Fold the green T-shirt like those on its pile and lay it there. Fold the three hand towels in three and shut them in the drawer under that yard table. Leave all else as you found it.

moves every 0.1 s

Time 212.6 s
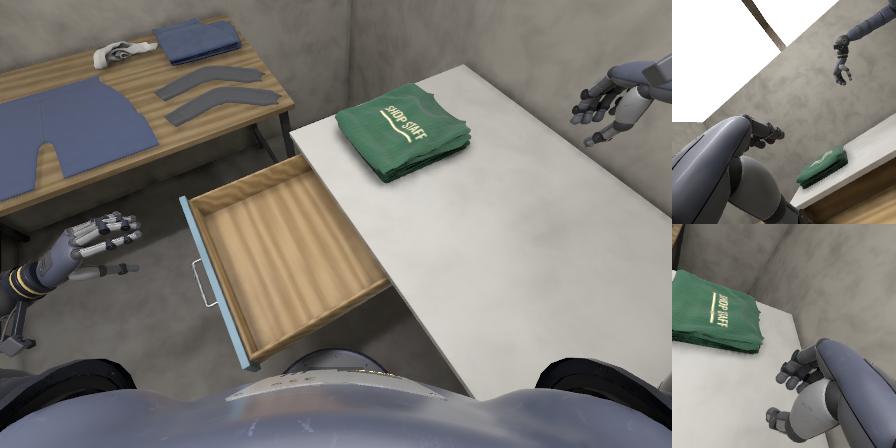C560 R601581342500600509500491600030t515525624i521569625m504570625r488570621l472572609e640547244 L404626308574551544456586475096t515512623i521397625m504394625r487393622l472396602e363558243 E500560

L502500511499497501500
L503500516499495502500t500501500
L504499521499494503500
L504499526499493504500
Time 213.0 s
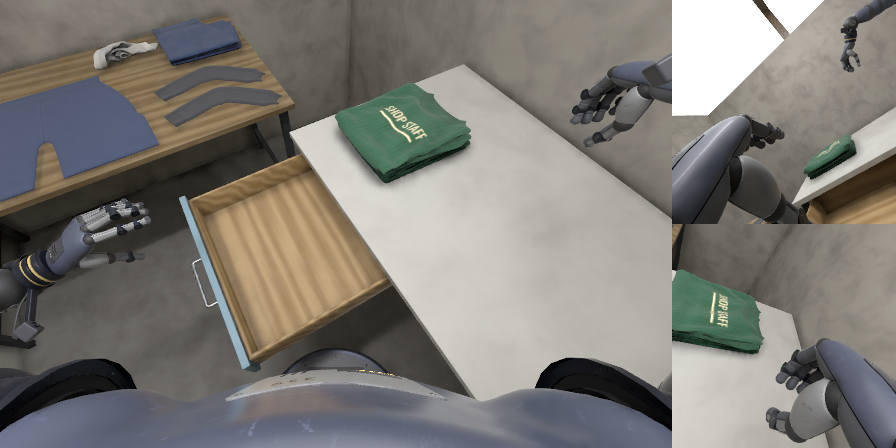C560 R601581342500600509500491600030t515525624i521569625m504570625r488570621l472572609e640547244 L405626316568554549455584470096t515513623i521397625m504394625r487393622l472396602e363558243 E500560

L504498530499491504500
L505496533498490504500
L505495535497489504500e500501500
L504493536496488504500e500502499
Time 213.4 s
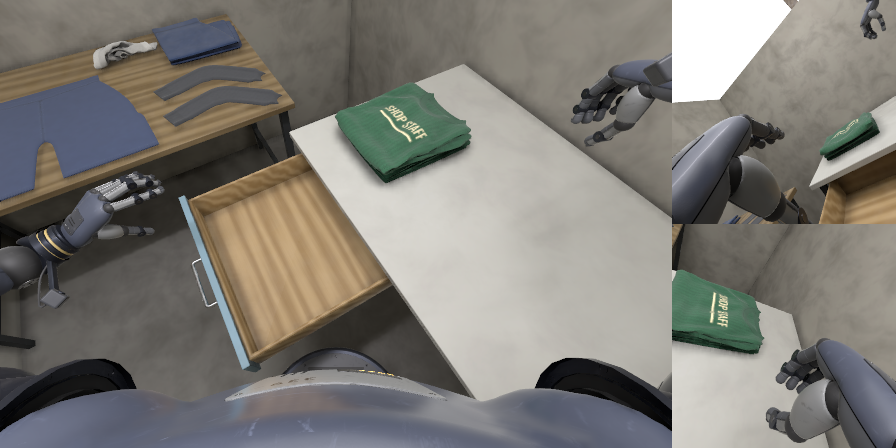C560 R601580342500600509500491600030t515525624i521569625m504570625r488570621l472572609e640547244 L407624332557560556455580460096t515513623i521397625m504394625r487393622l472396602e363558244 E500560

L503491537496487504500e501504499
L502489537495487504500e501503501
L501488535494486504500e500501500
L501485533493486503500e500502500
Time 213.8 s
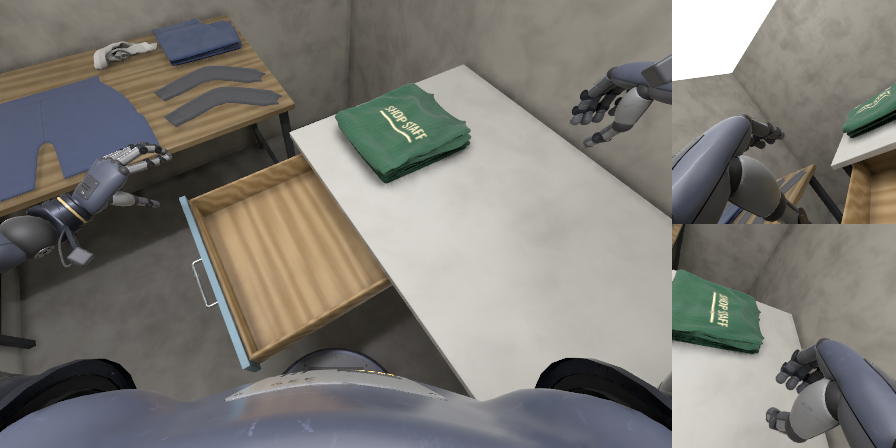C560 R601581342500600509500491600030t515525624i521569625m504570625r488570621l472572609e640547244 L407620348541568560460573444096t515513623i521397625m504394625r487393622l472396602e363560244 E500560

L500484529492486503500e500501500
L500483525491486503500e500501499
L500482521490487502500e500502499
L499482516489488501500e501504501
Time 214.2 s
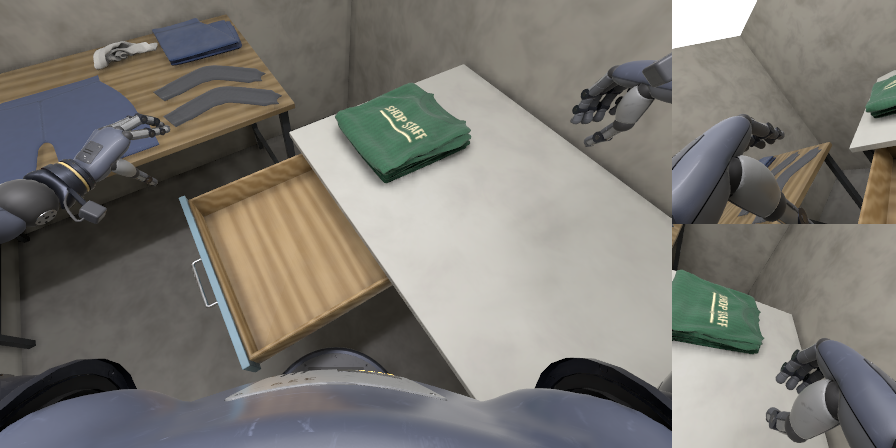C560 R601581342500600509500491600030t515525624i521569625m504570625r488570621l472572609e640547244 L407613358527578556471562427096t515513623i521397625m504394625r487393622l472396602e363561244 E500560

L499482511489488502500e501504501
L499481506489489502500e500503498
L500481501488490502500e500504498
L500482496488491502500e500503498
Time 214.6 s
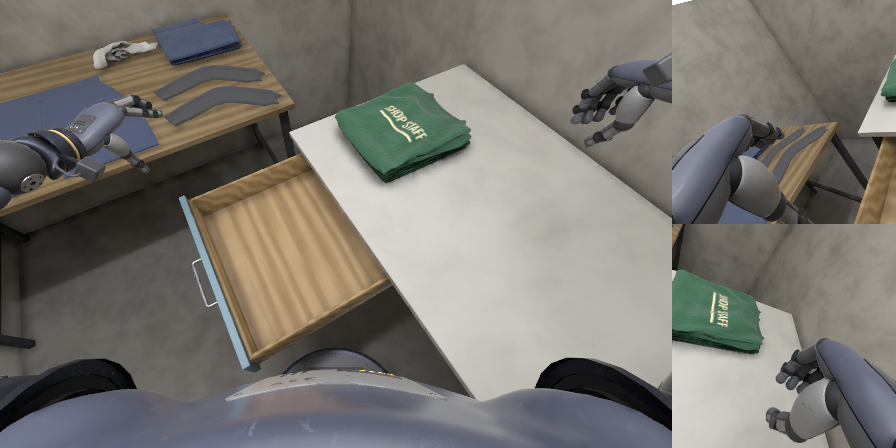C560 R601581342500600509500491600030t515525624i521569625m504570625r488570621l472572609e640547244 L406605360517588545483547414096t515513623i521397625m504394625r487393622l472396602e364562244 E500560

L499483491488492502500e501504499
L499485488488493502500e500503498
L498486485489493503500e500501498
L498486483489494503500e500501498
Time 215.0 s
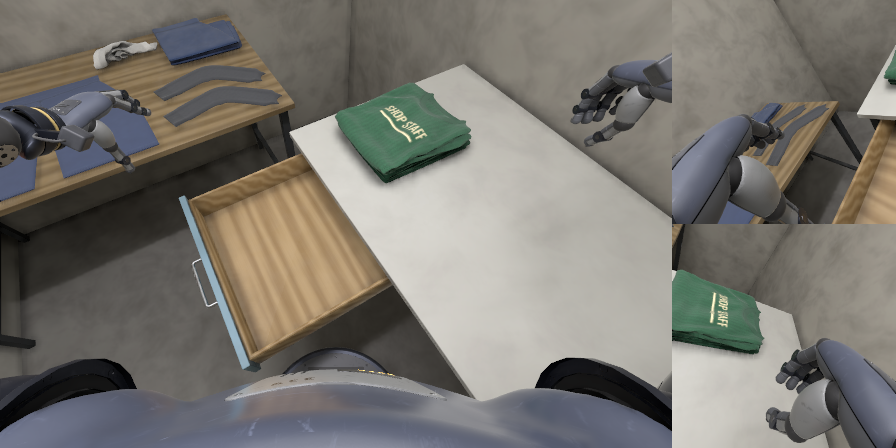C560 R601581342500600509500491600030t515525624i521569625m504570625r488570621l472572609e640547244 L405598353509595530492531405096t515513623i521397625m504394625r487393622l472396602e364564243 E500560

L498487482490495503500e501502500
L498489481491495503500e501503499
L498490481491496503500e500500499
L498491483492497502500e500498500
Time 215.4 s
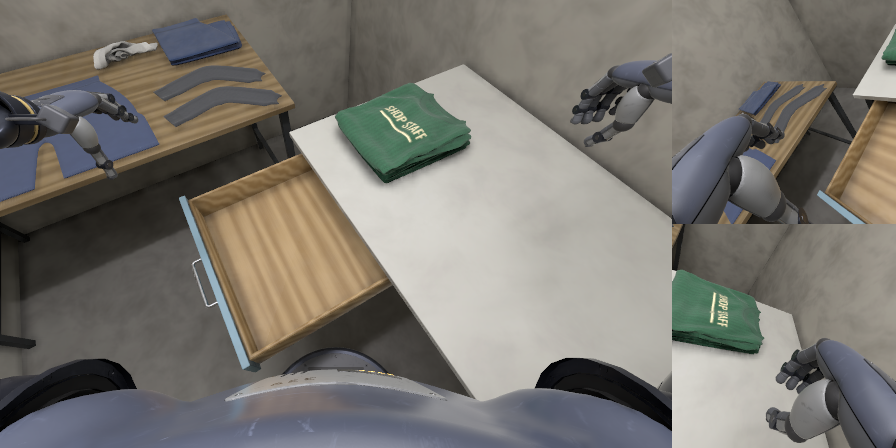C560 R601581342500600509500491600030t515525624i521569625m504570625r488570621l472572609e640547244 L404593345504598517497517402096t515513623i521397625m504394625r487393622l472396602e364564243 E500560

L498492485494497502500e500500499
L498494486495497502500e500500498
L498495489495498502500e500500500
L499496493496499502500
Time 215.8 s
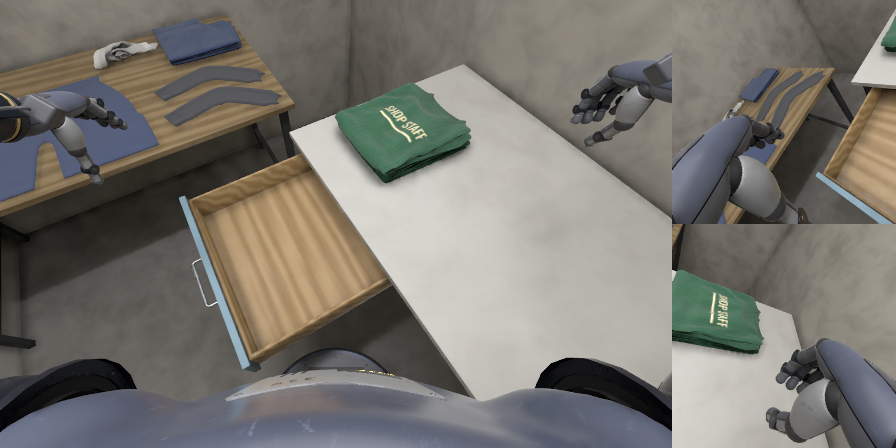C560 R601581342500600509500491600030t515525624i521569625m504570625r488570621l472572609e640547244 L403591339501600510501510400096t515513623i521397625m504394625r487393622l472396602e364565242 E500560

L499498496
hold
hold
hold
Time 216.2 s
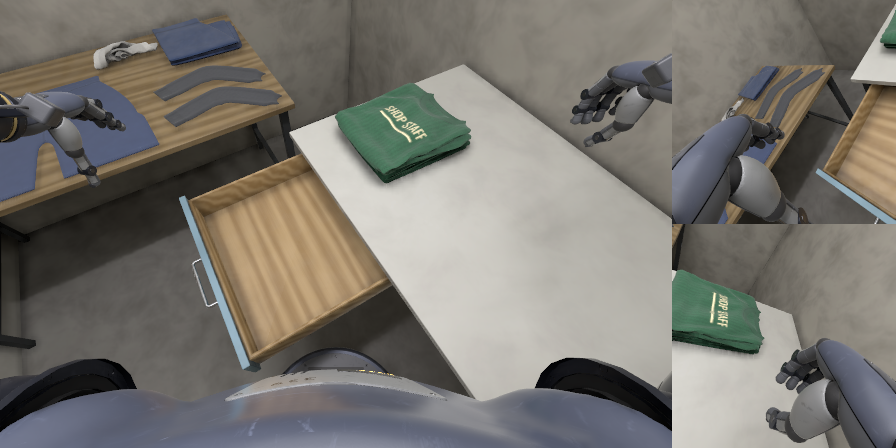C560 R601581342500600509500491600030t515525624i521569625m504570625r488570621l472572609e640547244 L403591338500600509501509400096t515513623i521397625m504394625r487393622l472396602e364565242 E500560

B498500500
B490500502
B479500504
B467500506
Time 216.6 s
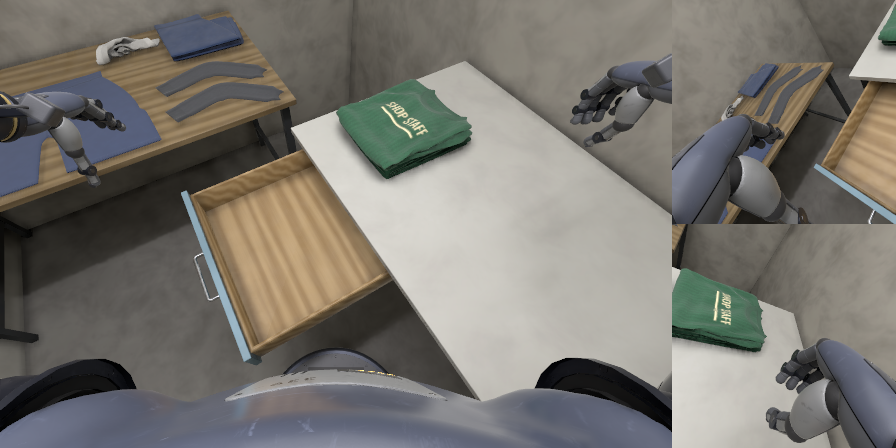C560 R601582342500600508500492600030t515525624i521569625m504570625r488570621l472572609e640547244 L403591338500600508501508400096t515513623i521397625m504394625r487393622l472396602e364565242 E500560

B457500507
B449500509
B443499510
B438499511
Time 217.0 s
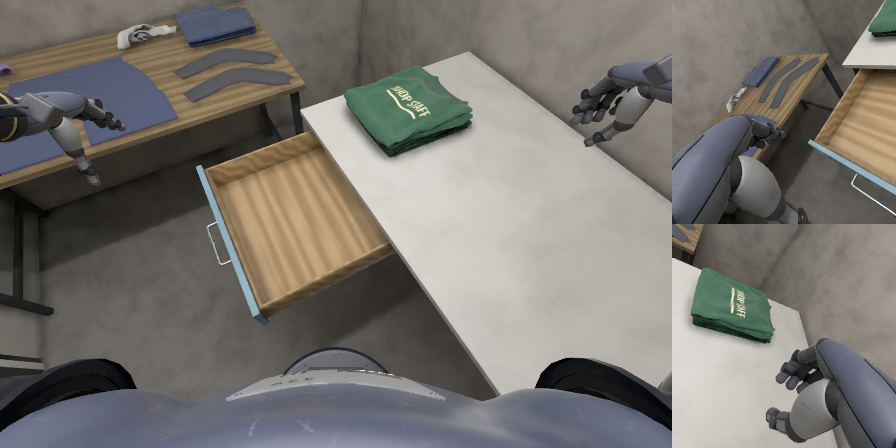C560 R601581342500600509500491600030t515525624i521569625m504570625r488570621l472572609e640547246 L403591338500600509501509400096t515513623i521397625m504394625r487393622l472396602e364565246 E500560

B436499509
B437500509
B440500509
B444499510
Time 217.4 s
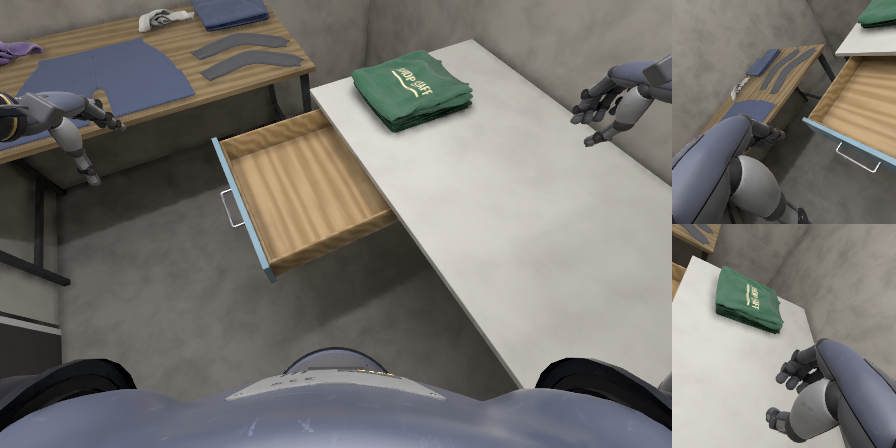C560 R601581342500600509500491600030t515525624i521569625m504570625r488570621l472572609e640547247 L403590338500600509501509400096t515513623i521397625m504394625r487393622l472396602e364565247 E500560

B451499509
L500501502 B460500506
B470500503
B481500503
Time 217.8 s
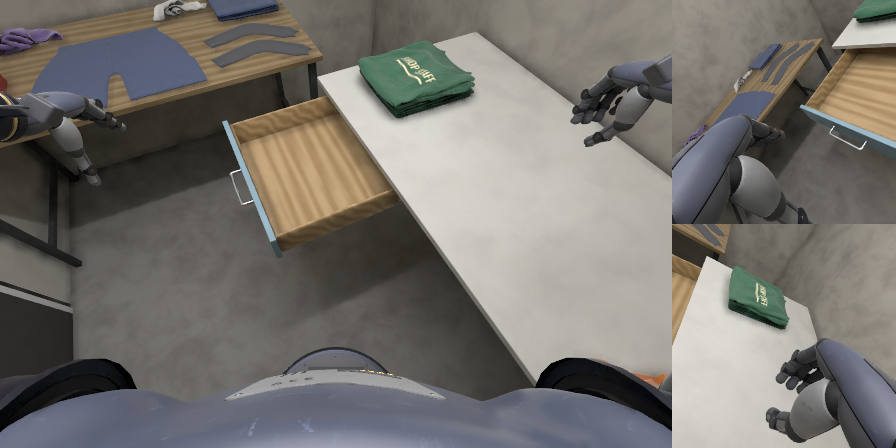C560 R601581342500600509500491600030t515525624i521569625m504570625r488570621l472572609e640547246 L403590338500600509501509400096t515513623i521397625m504394625r487393622l472396602e364565244 E500560

hold
B500500496
B504500488
B507500478
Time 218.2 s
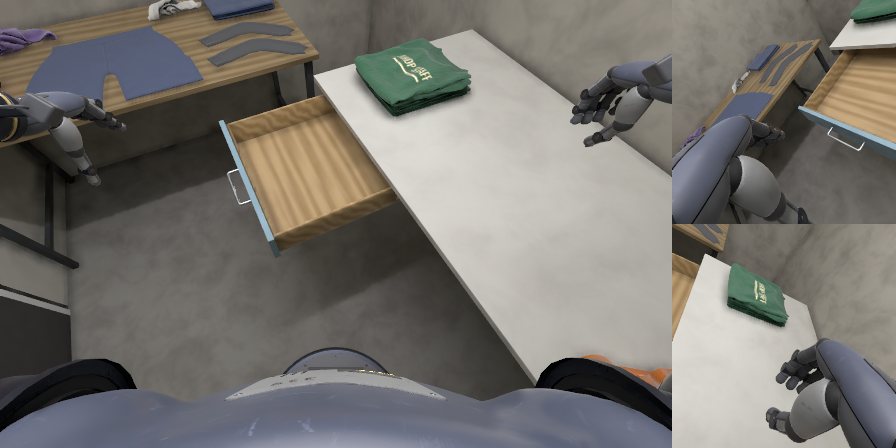C560 R601581342501600509500491600030t515525624i521569625m504570625r488570621l472572609e640547244 L403591338500600509501509400096t515513623i521397625m504394625r487393622l472396602e364565240 E500560

R502499499 B510500470
R502500499 L502499500 B512499462
B514499454
R501501501 B516499448
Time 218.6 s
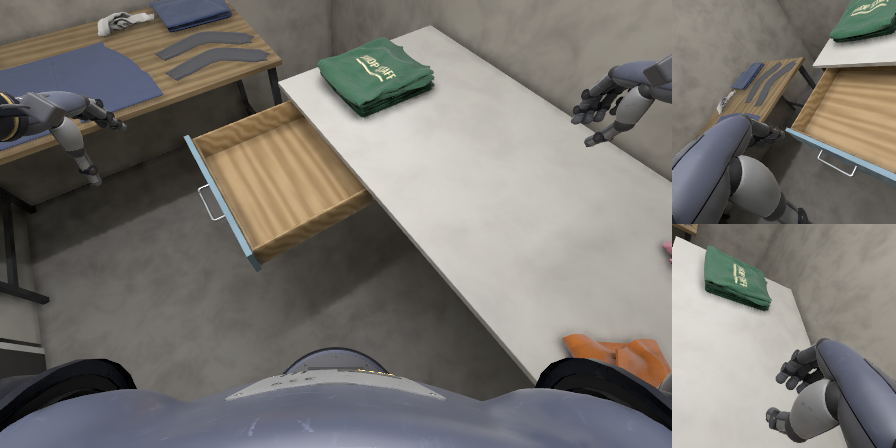C560 R601581342500600509500491600030t515525624i521569625m504570625r488570621l472572609e640547246 L404591338500600509501509400096t515513623i521397625m504394625r487393622l472396602e363564239 E500560

B519499443
R501500499 L501500501 B521499436
B522498431
B523498427
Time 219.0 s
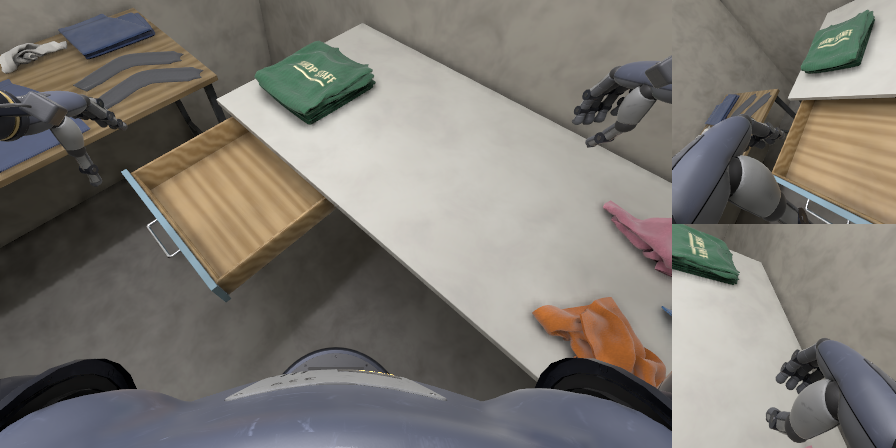C560 R601581342501600509500491600030t515525624i521569625m504570625r488570621l472572609e639547246 L404591339500600509501509400096t515513623i521397625m504394625r487393622l472396602e363563237 E500560

B524498425
B525498423
B525498421
B525498420
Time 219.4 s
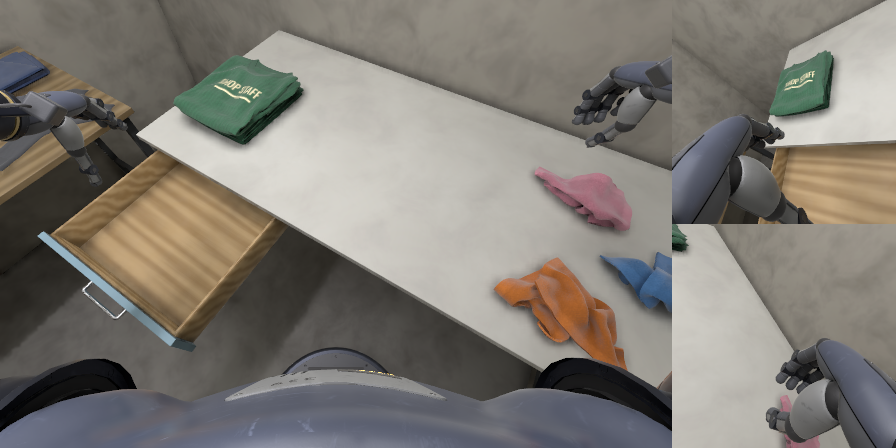C560 R601581342500600509500491600030t515525624i521569625m504570625r488570621l472572609e639547246 L404591339500600509501509400096t515513623i521397625m504394625r487393622l472396602e363563237 E500560

B525498421
B525498422
B524498425
B523498428
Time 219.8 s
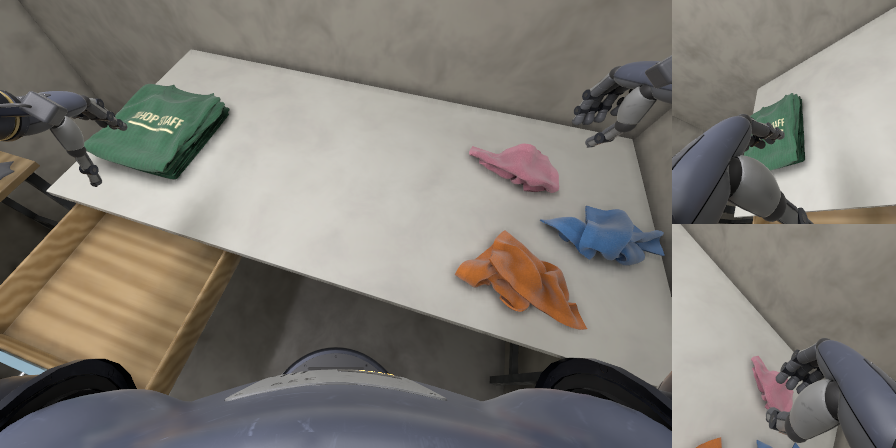C560 R601581342500600509500491600030t515525624i521569625m504570625r488570621l472572609e639547246 L404591338500600509501509400096t515513623i521397625m504394625r487393622l472396602e363563237 E500560

B522498433
B520498438
B518499443
B516499450
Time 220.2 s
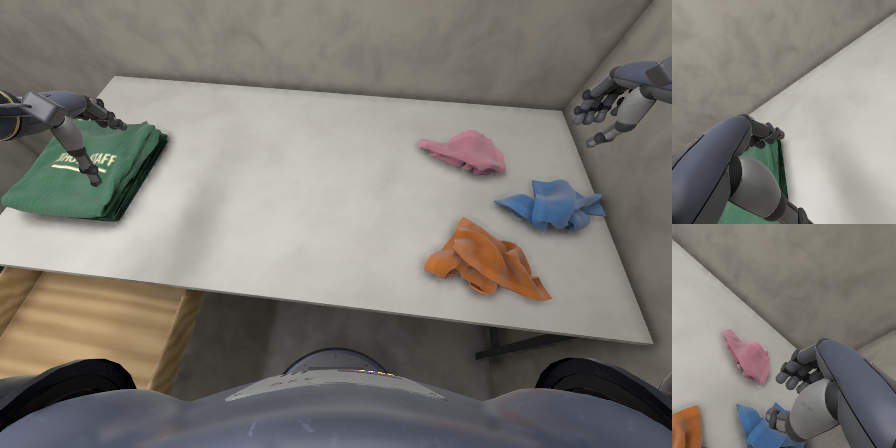C560 R601581342500600509500491600030t515525624i521569625m504570625r488570621l472572609e639547245 L404591338500600509501509400096t515513623i521397625m504394625r487393622l472396602e363563239 E500560

B514499456
R499500500 L499500499 B511499463
B509499471
L499500498 B506499480
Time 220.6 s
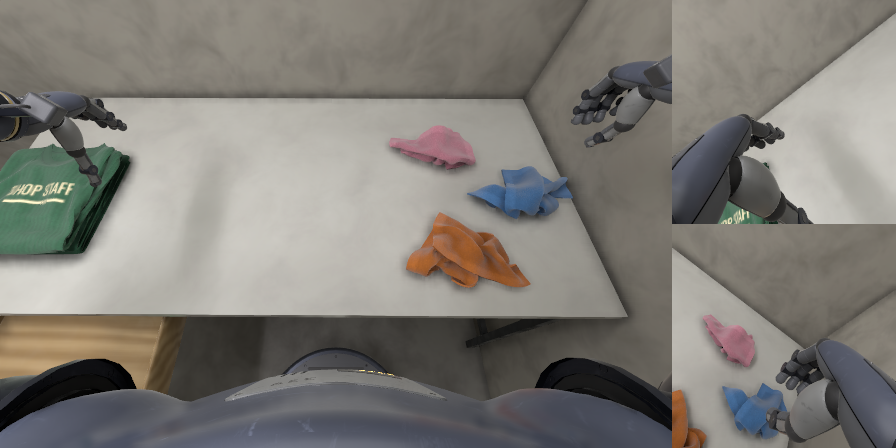C560 R601581342500600509500491600030t515525624i521569625m504570625r488570621l472572609e640547244 L403591338500600509501509400096t515513623i521397625m504394625r487393622l472396602e363564241 E500560

B503499488
R499499500
hold
hold
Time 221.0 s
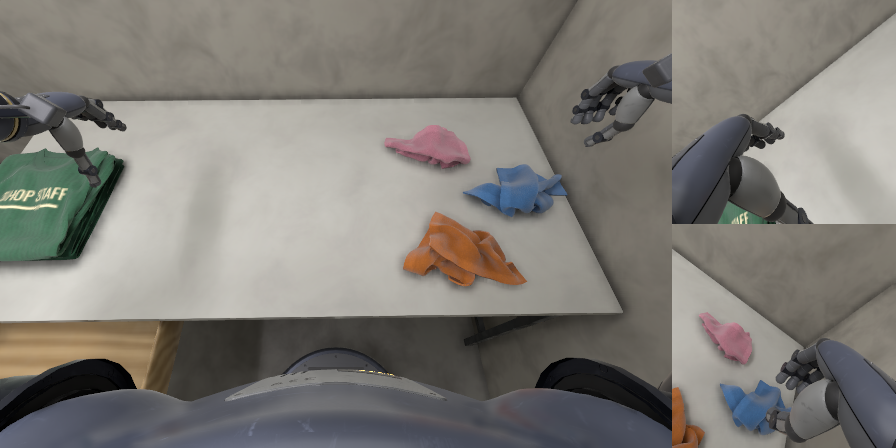C560 R601581342500600509500491600030t515525624i521569625m504570625r488570621l472572609e640547244 L403591338500600509501509400096t515513623i521397625m504394625r487393622l472396602e364565242 E500560

R500500500 L500500500
hold
hold
hold
B500500500
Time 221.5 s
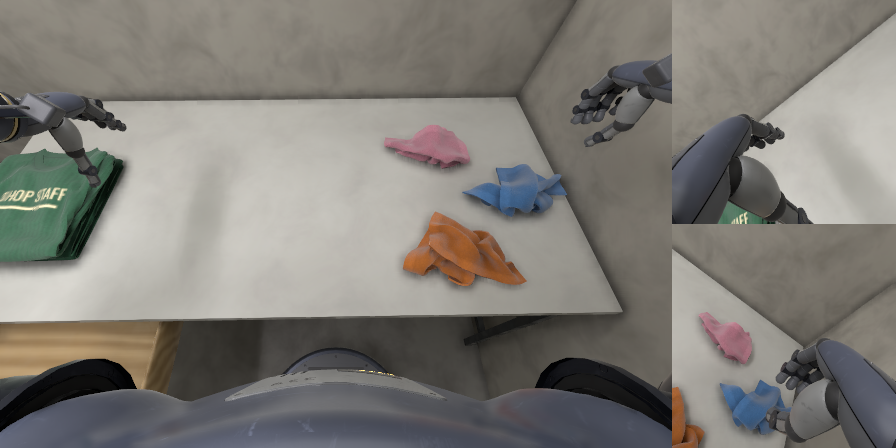C560 R601581342500600509500491600030t515525624i521569625m504570625r488570621l472572609e640547244 L403591338500600509501509400096t515513623i521397625m504394625r487393622l472396602e364565242 E500560

E486496
E461490
E435483
E425481
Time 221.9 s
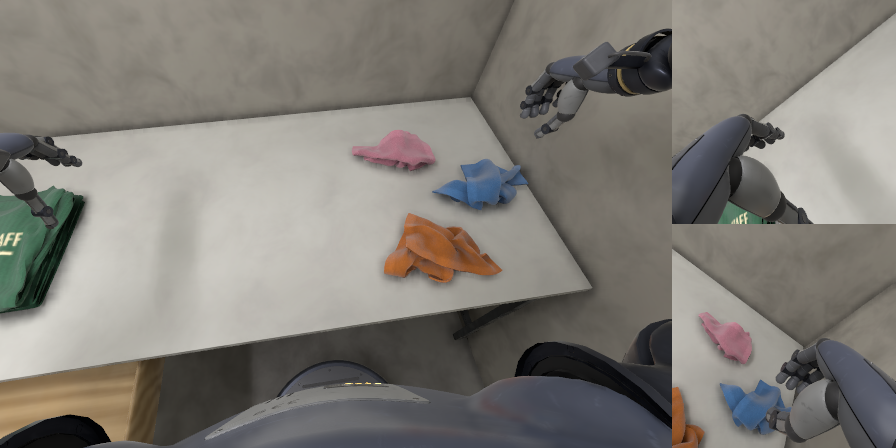C557 R580582357499600509482491598030t515525624i521569625m504570625r488570621l472572609e636548268 L386591318498600509518509402096t515513623i521397625m504394625r487393622l472396602e365566217 E490557

E439485
hold
hold
hold
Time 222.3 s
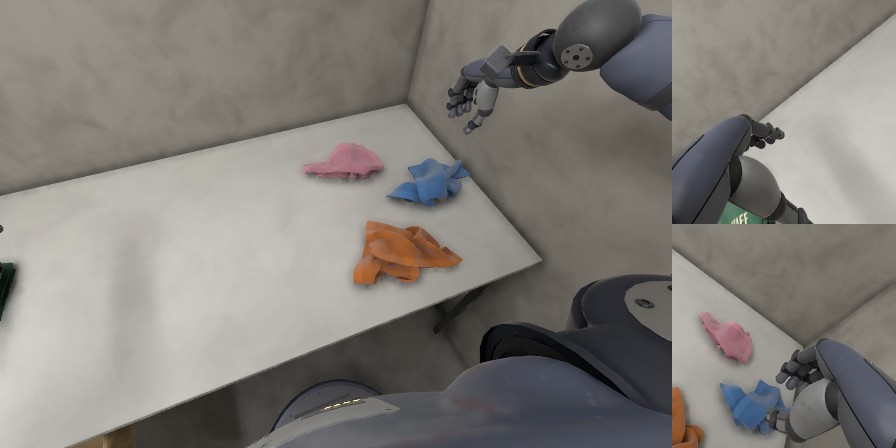C555 R558582368497600508466491594030t515525624i521569625m504570625r488570621l472572609e628549289 L374592298497600508534509406096t515513623i521397625m504394625r487393622l472396602e369566194 E480555

hold
hold
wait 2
R503505497500498500500t500494500i500506500m500506500r500506500l500506500
R506511494499496500500
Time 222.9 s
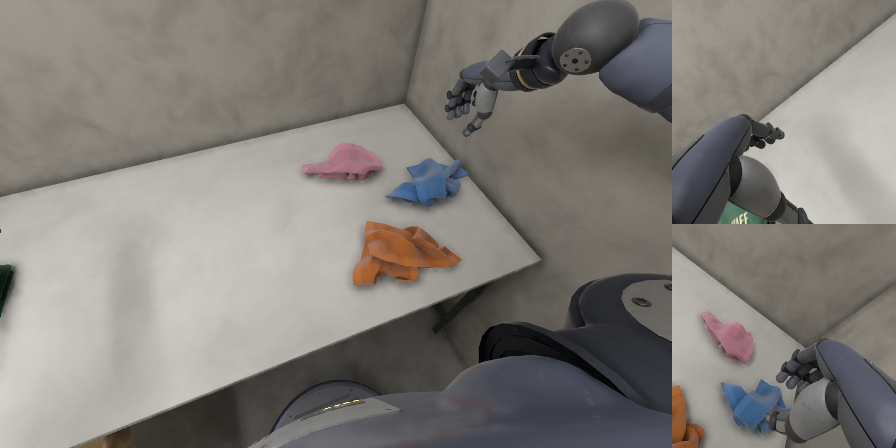C555 R559584367497600508464491593035t515522624i521572625m504573625r488573621l472575609e629548288 L374592297497600508534509407096t515513623i521397625m504394625r487393622l472396602e369566193 E480555

R509517490499495499500
R511522487499493499500
R513526485498491499500t500499500
R514529484498490499500
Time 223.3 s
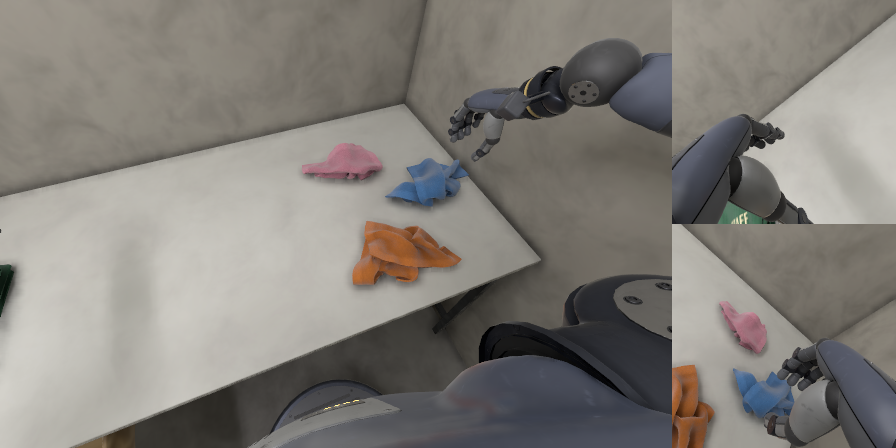C555 R564594362498600506453494588042t515519624i521575625m504576625r488576621l472578609e631543280 L374592297497600508534509407096t515513623i521397625m504394625r487393622l472396602e369566194 E480555

R514530484498489500500
R513531484498489500500
R513532485498489499500
R512532485498489499500
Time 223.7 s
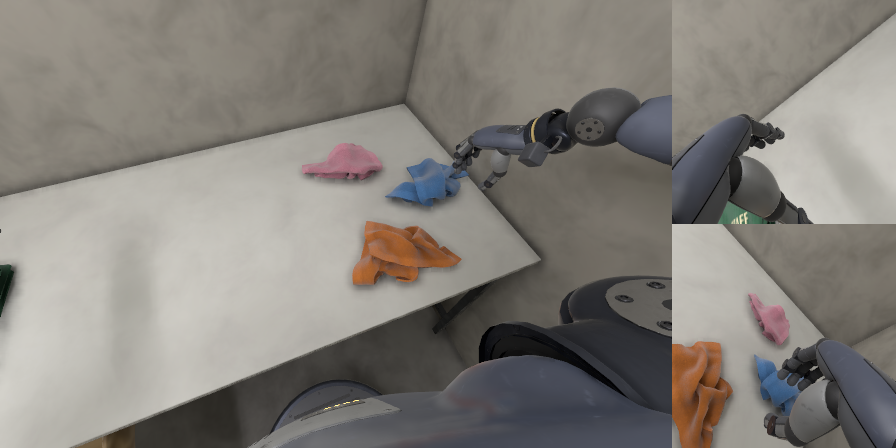C555 R570608354498600502439497579042t515519624i521575625m504576625r488576621l472578609e632538274 L374592297497600508534509407096t515513623i521397625m504394625r487393622l472396602e369566194 E480555

R510533486498488499500
R509533486498487498500
R507532487499487499500
R506530488499487500500
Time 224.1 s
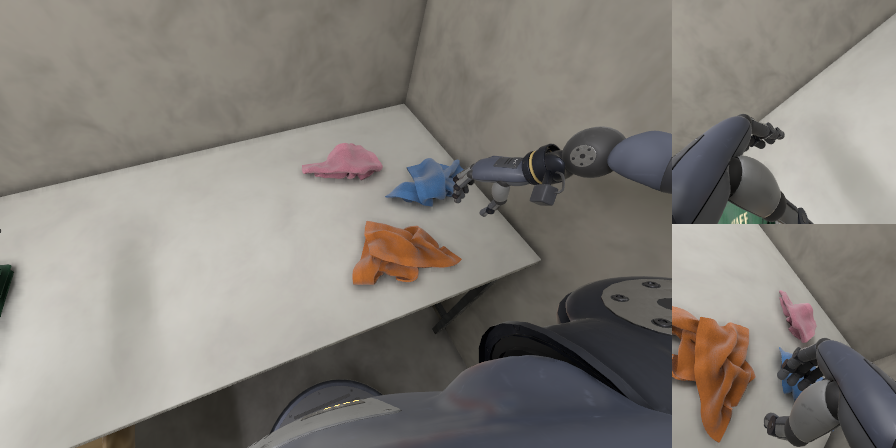C555 R574623348499600500425500566042t515519624i521575625m504576625r488576621l472578609e632538275 L374592297497600508534509407096t515513623i521397625m504394625r487393622l472396602e369566194 E480555

R506529489500486500500
R504528490500485500500
R504527491500485499500
R504527492500486499500
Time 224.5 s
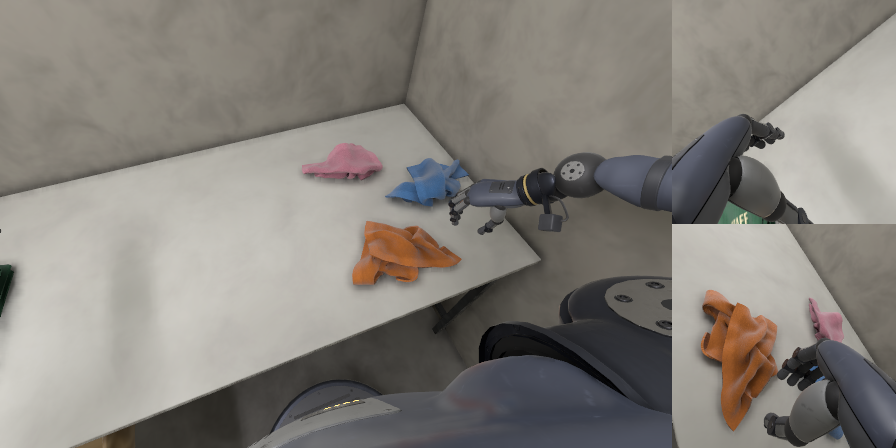C555 R576635344500600499412500548042t515519624i521575625m504576625r488576621l472578609e632543278 L374592297497600508534509407096t515513623i521397625m504394625r487393622l472396602e369566194 E480555

R503525493500487500500
R502521494500488500500
R502516496501491500500
R502512497501494500500
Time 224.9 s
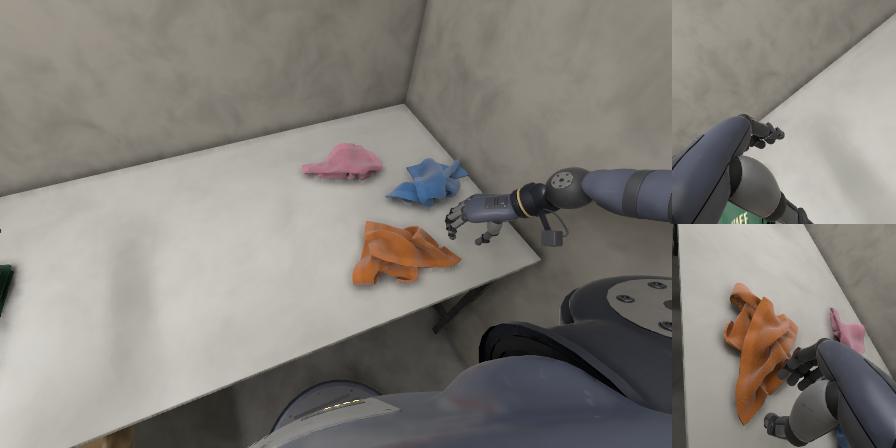C555 R577644342500600500406500534042t515519624i521575625m504576625r488576621l472578609e631547282 L374592297497600508534509407096t515513623i521397625m504394625r487393622l472396602e369566193 E480555

R500506498500497500500
hold
hold
L507502501500502500500t500494501i500503500m500505500r500504500l500503502
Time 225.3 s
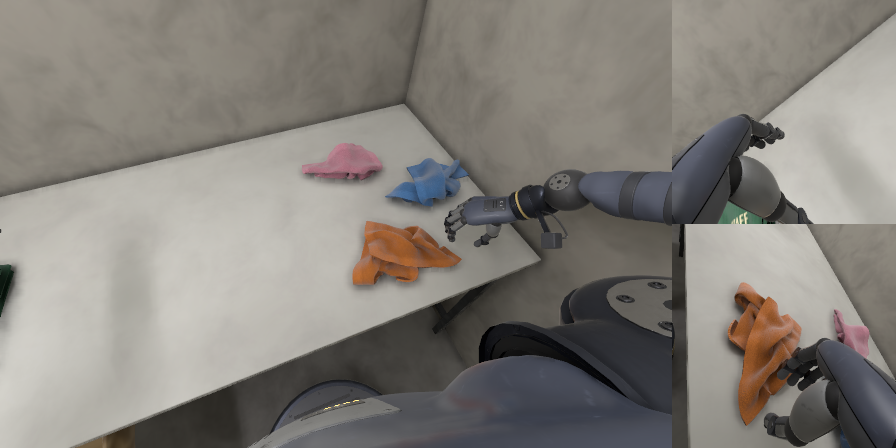C555 R577645341500600500405500532042t515519624i521575625m504576625r488576621l472578609e631548283 L374592297497600508534509406096t515512623i521397625m504394625r487393622l472396602e369566194 E480555

L515505502500505500500t500486501i500511500m500513500r500512500l501509505
L524508504501507500500t500486501
L531510505501509500500t500489501i500507499m500512500r500511500l501509504
L536512506501511500500i500509499m500512500r500511500l500509503
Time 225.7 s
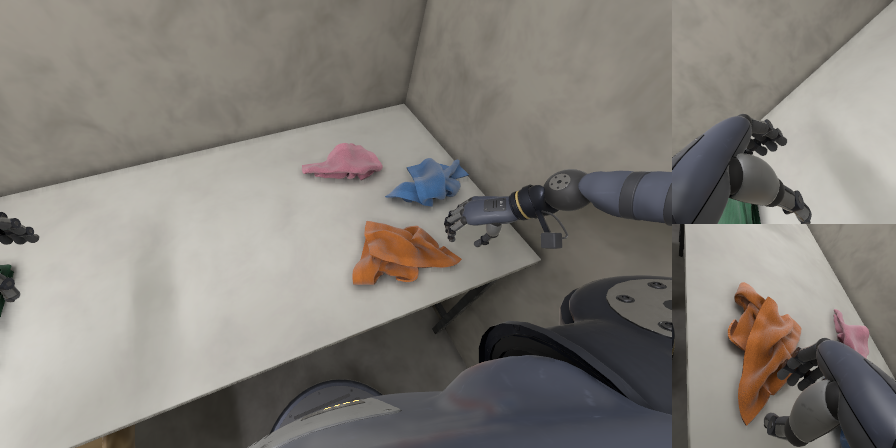C555 R577645341500600500405500532042t515519624i521575625m504576625r488576621l472578609e631548283 L386596299498600509523509403073t515497627i521409625m504409625r487407622l473406607e369564195 E480555

L539513507501512500500i500512500m500512500r500511500l500509502
L541514508501512500500t500499498i500512500m500512500r500511500l500512501
L541514508501513500500t500493499i500505500m500505500r500511500l500506500
L541514508501513499500t500490500i500505500m500505500r500505500l500505500
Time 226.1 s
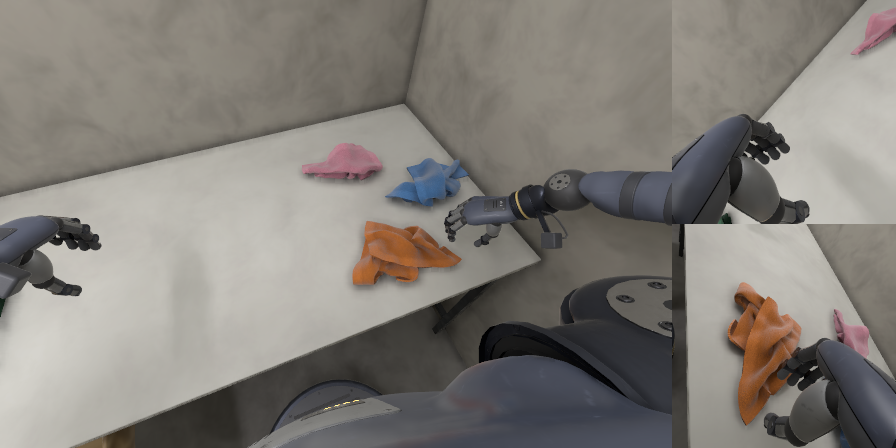C555 R577645341500600500405500532042t515519624i521575625m504576625r488576621l472578609e631548283 L404602303500599511503511401056t515492625i521421625m504421625r487421622l473418609e369575202 E480555

L540514508501512499500t500489500i500504500m500504500r500504500l500504500
L540515508501512500500t500498500i500503500m500502500
L540515509501513500500t500489499i500508499m500505500
L540515509501513500500t499500500i500501500m501500500
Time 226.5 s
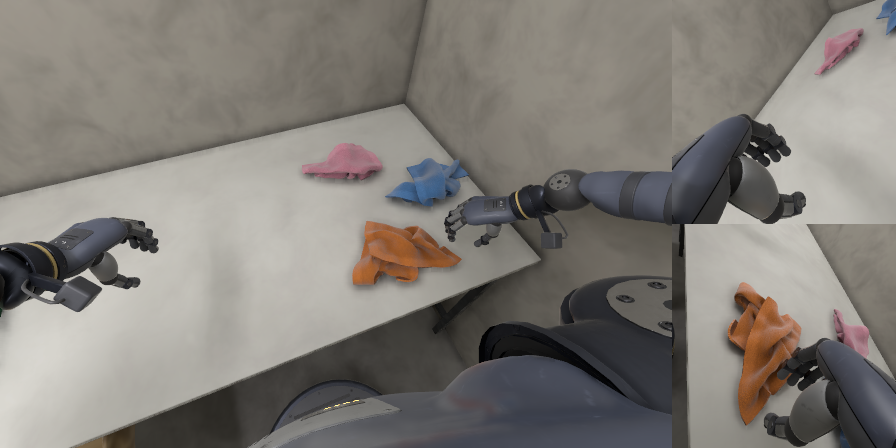C555 R577645341500600500405500532042t515519624i521575625m504576625r488576621l472578609e631548283 L422609307502599512484512402040t515482624i521428625m504426625r487423622l473422609e373588213 E480555

L540515509501512500500t500489498i500505499m500503499
L540515509501512499500t500501500i500497500m500499500
L540515510501513499500
L539515510502513499500
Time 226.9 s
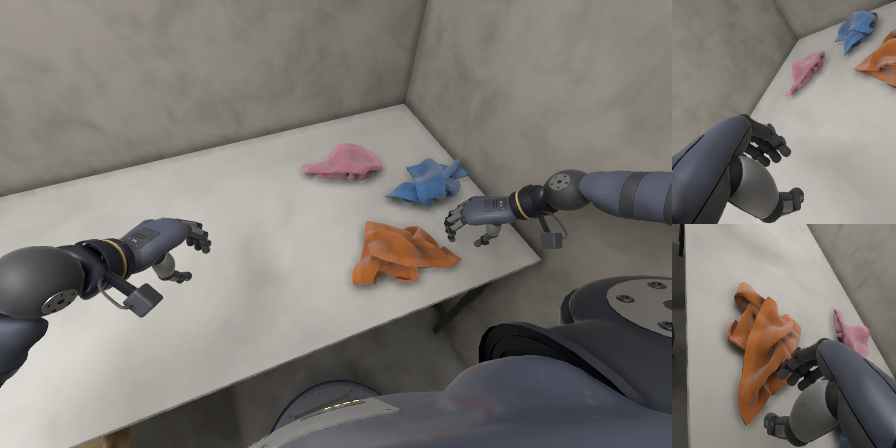C555 R577645341500600500405500533042t515519624i521575625m504576625r488576621l472578609e631548283 L440616311505599513466514407040t515481624i521426625m504425625r487424622l473422609e380599224 E480555

L539515510502512499500
L539515510501512499500
L540515510501512499500
L539516510501512499500
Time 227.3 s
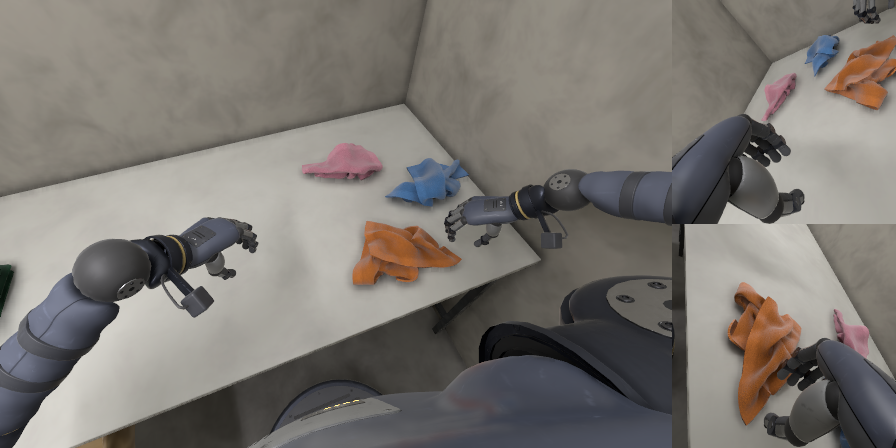C555 R577645341500600500405500532042t515519624i521575625m504576625r488576621l472578609e631548283 L458623316509599513449516415041t515482624i521425625m504425625r487424622l473422609e389607234 E480555

L539515511502513499500
L539515511502513499500
L538516511501512499500
L538516511501512498500
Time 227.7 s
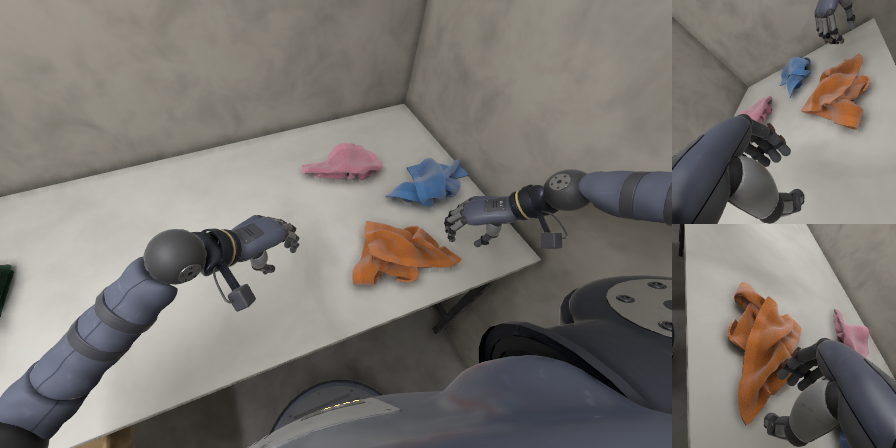C555 R577645341500600500405500532042t515519624i521575625m504576625r488576621l472578609e631548283 L475630321512598513434518427041t515482624i521425625m504425625r487424622l473422609e398612243 E480555

L538516511501512498500
L535515511502511499500
L531513510502510499500
L524510507501508499500
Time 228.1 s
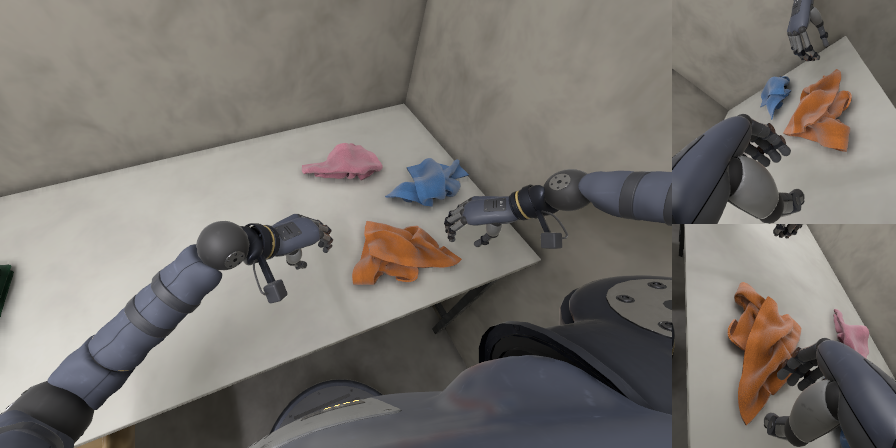C555 R577645341500600500405500532042t515519624i521575625m504576625r488576621l472578609e631548283 L490636325516598512423520440041t515482624i521425625m504425625r487424622l473422609e407614252 E480555

R500500500 L517506505500505499500
L508503503500503500500
hold
hold
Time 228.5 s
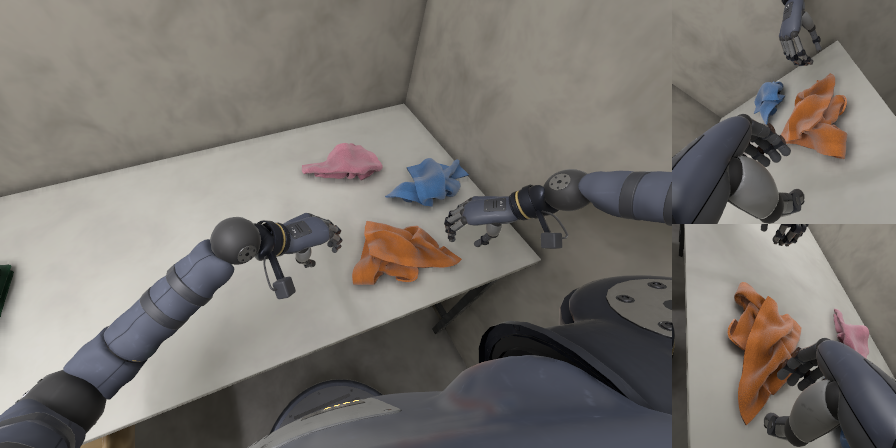C555 R577645341500600500405500533042t515519624i521575625m504576625r488576621l472578609e631548283 L493637327516598512421520443041t515482624i521425625m504425625r487424622l473422609e410614255 E480555

hold
L500500500
R500502500500499500500t500505500i500495500m500495500r500495500l501495500
R500506500500498500500
R500511499500496500500t500501500i500499500m500499500
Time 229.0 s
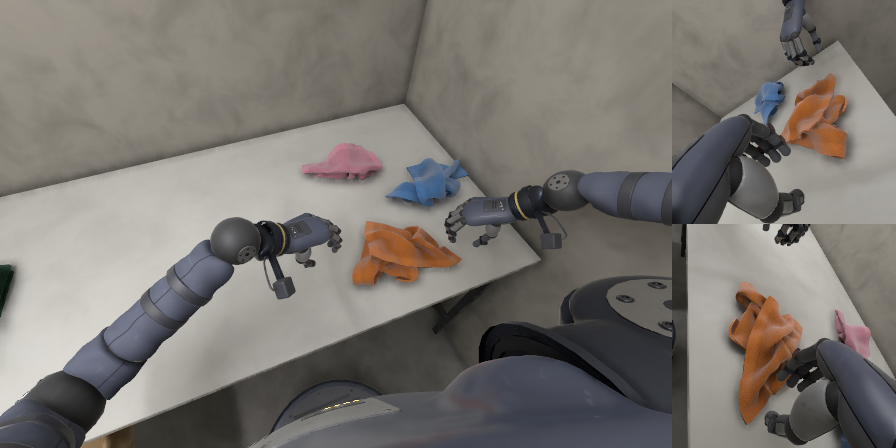C555 R577646342500600500405500531035t515522624i521572625m504572625r488572621l473574609e630548284 L493637327516598512421520443041t515482624i521425625m504425625r487424622l473422609e410614255 E480555

R499516499500494500500t500507499i500497500m500499500l500499500
R499519499500493500500t500499500i500499500
R499521499500493500500t500505499i500497500m500498500
R499522499500493500500t500498500i500501500
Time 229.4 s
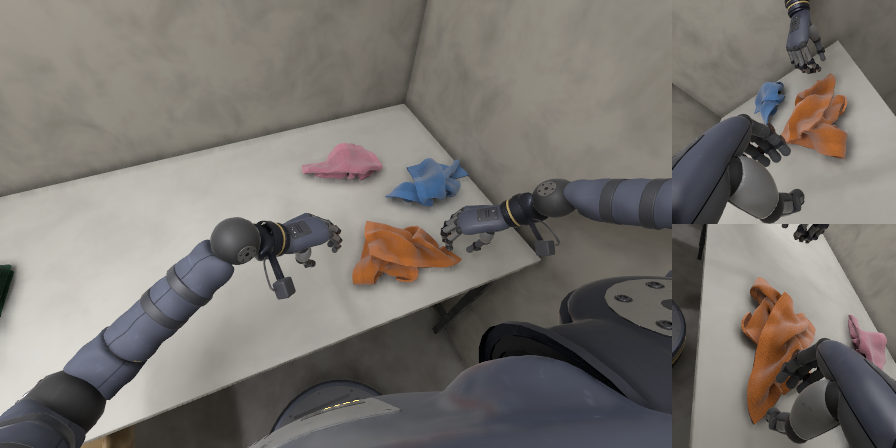C555 R576654341500600500402500522031t515524624i521570625m504571625r488571621l473573609e629553288 L493637327516598512421520443041t515482624i521425625m504425625r487424622l473422609e410614255 E480555

R499521498500493500500i500501500
R500517498500494499500i500501500
R500512499500496499500
R500507500500497500500
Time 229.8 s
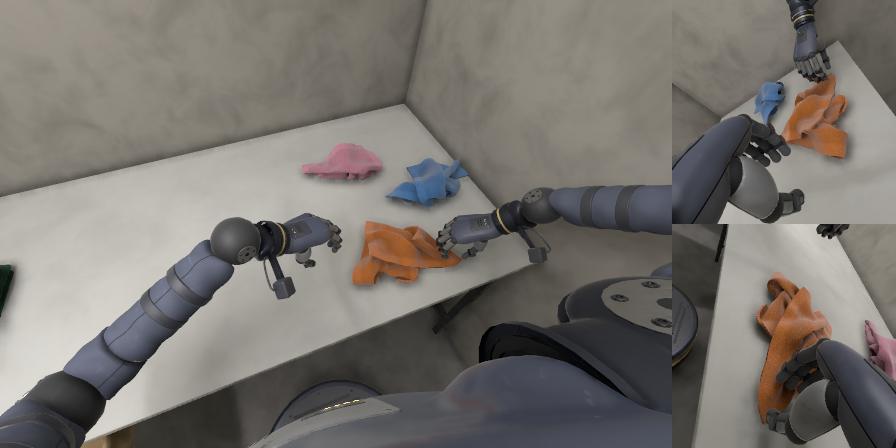C555 R576662340500600500401500513032t515524624i521571625m504571625r488571621l473573609e626557292 L493637327516598512421520443041t515482624i521425625m504425625r487424622l473422609e410614255 E480555

hold
hold
hold
R500502500
R499506500501501500500
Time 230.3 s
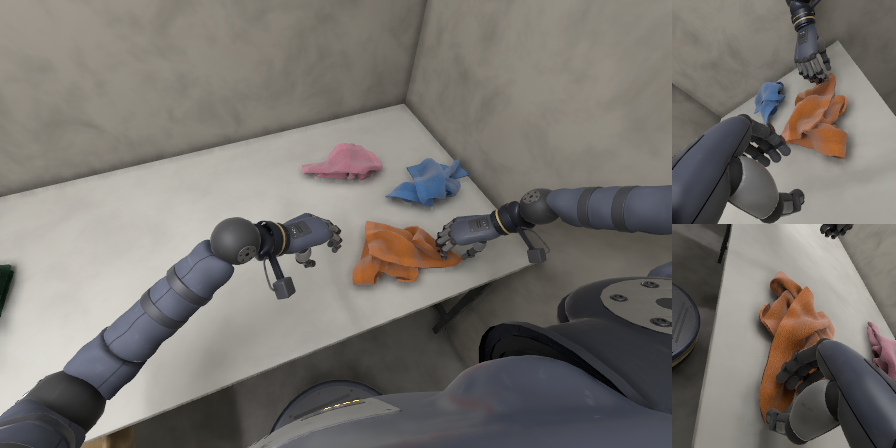C555 R576663341500600500401500511032t515523624i521571625m504571625r488571621l473573609e626558293 L493637327516598512421520443041t515482624i521425625m504425625r487424622l473422609e410614255 E480555

R499508500
R500506500
R500503500
hold
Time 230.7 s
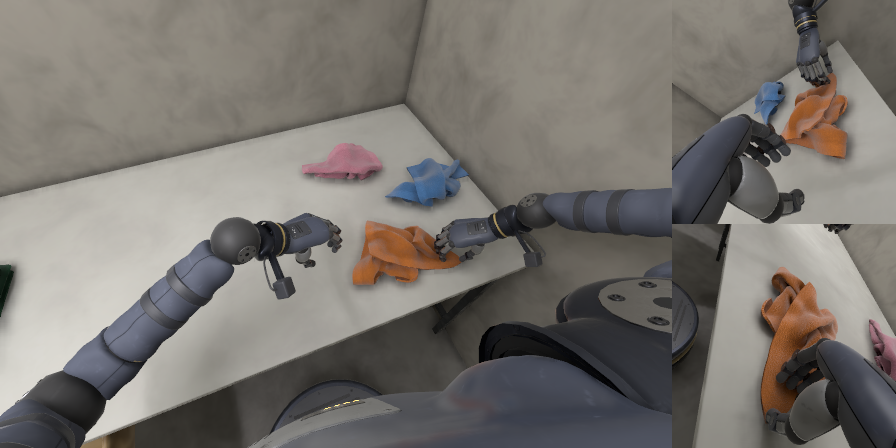C555 R576665341500600500401500512032t515523624i521571625m504571625r488571621l473573609e626559294 L493637327516598512421520443041t515482624i521425625m504425625r487424622l473422609e410614255 E480555

hold
R500501500
R500502500
hold
R500501500
R500501500
